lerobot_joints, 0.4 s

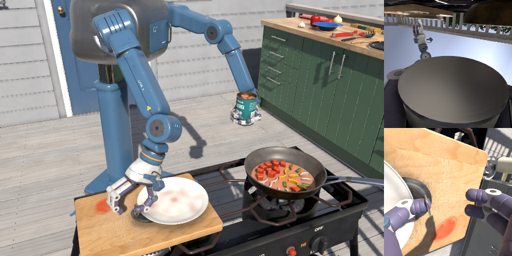R joints 113 48 59 -61 -55 113, 454 -712 831, -26 -44 -86, -43 -74 51, 43, tips 0 -31 130, 12 30 130, -12 29 130. L joints 88 -17 56 111 -78 118, 603 -165 873, 11 -99 2, 99 11 0, 17, tips 0 25 142, 12 -10 142, -12 -9 142. Torso joints 713. Camera 847 -1213 1394, -35 82 -46, 92 39 0
{"right_j1.pos": 112.5, "right_j2.pos": 48.3, "right_j3.pos": 58.5, "right_j4.pos": -60.5, "right_j5.pos": -54.7, "right_j6.pos": 113.5, "right_grip.pos": 34, "right_thumb_x.pos": 0.0, "right_thumb_y.pos": -31.0, "right_thumb_z.pos": 129.8, "right_index_x.pos": 11.5, "right_index_y.pos": 29.9, "right_index_z.pos": 130.4, "right_middle_x.pos": -11.5, "right_middle_y.pos": 29.4, "right_middle_z.pos": 130.3, "left_j1.pos": 87.9, "left_j2.pos": -17.4, "left_j3.pos": 56.1, "left_j4.pos": 110.9, "left_j5.pos": -78.3, "left_j6.pos": 118.3, "left_grip.pos": 13, "left_thumb_x.pos": 0.0, "left_thumb_y.pos": 24.6, "left_thumb_z.pos": 141.7, "left_index_x.pos": 11.5, "left_index_y.pos": -9.6, "left_index_z.pos": 142.0, "left_middle_x.pos": -11.5, "left_middle_y.pos": -8.7, "left_middle_z.pos": 141.5, "t1.pos": 713.1}

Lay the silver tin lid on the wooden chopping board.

{"right_j1.pos": 112.3, "right_j2.pos": 49.6, "right_j3.pos": 57.4, "right_j4.pos": -60.6, "right_j5.pos": -54.5, "right_j6.pos": 111.9, "right_grip.pos": 34, "right_thumb_x.pos": 0.0, "right_thumb_y.pos": -30.6, "right_thumb_z.pos": 130.2, "right_index_x.pos": 11.5, "right_index_y.pos": 30.0, "right_index_z.pos": 130.3, "right_middle_x.pos": -11.5, "right_middle_y.pos": 29.5, "right_middle_z.pos": 130.2, "left_j1.pos": 88.3, "left_j2.pos": -17.5, "left_j3.pos": 56.6, "left_j4.pos": 110.8, "left_j5.pos": -78.1, "left_j6.pos": 118.2, "left_grip.pos": 1, "left_thumb_x.pos": 0.0, "left_thumb_y.pos": -2.3, "left_thumb_z.pos": 130.8, "left_index_x.pos": 11.5, "left_index_y.pos": 7.6, "left_index_z.pos": 135.5, "left_middle_x.pos": -11.5, "left_middle_y.pos": 7.7, "left_middle_z.pos": 135.0, "t1.pos": 713.2}
